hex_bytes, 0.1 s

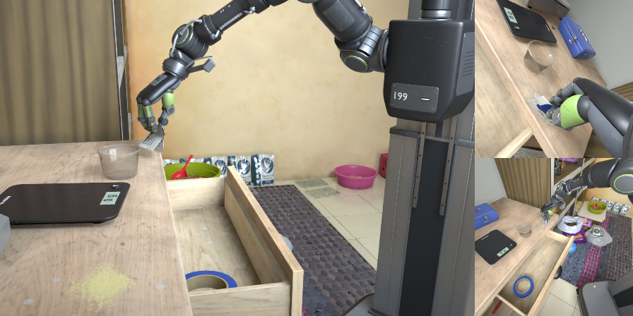R -185 245 1083, 5 100 6, -86 8 -50, 0, tips 17 44 111, 24 60 112, 6 62 113, -11 59 111, -28 60 99. Camera 473, 0 28 96, 100 0 0

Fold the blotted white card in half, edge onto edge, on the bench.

81E7AC8158CC8367F3FFF800800800800800800800800800800800800800800800
